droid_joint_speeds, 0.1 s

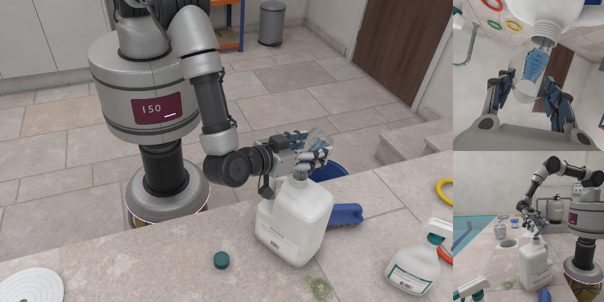R joints -9 71 77 76 81 -153, 503 320 361, -27 93 -27, -95 -29 -7, 67. Torso joints 77. Camera 1025 -65 898, -71 23 -66, 31 95 0

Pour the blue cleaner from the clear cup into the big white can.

[0.10, 0.31, -0.29, 0.18, 0.50, -0.04, 0.48, 0.000]
